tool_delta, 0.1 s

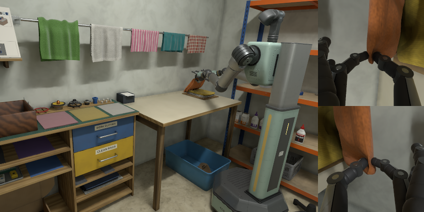R 514 340 2277, -75 39 53, -26 -92 31, 3, tips 0 -14 145, 23 78 145, 0 6 146, -23 86 142. L 405 343 2181, -28 37 88, 26 92 -30, 4, tips 0 11 144, 23 -78 145, 0 -10 146, -23 -79 145. Base. Camera 1286, 2 29 96, 100 -6 0

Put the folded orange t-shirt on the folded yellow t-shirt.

R501485494501501500497t500506498i500499500m500491496r500502498 L503515494499499500496t500495498i500501500m500509496r500500500 B500500500
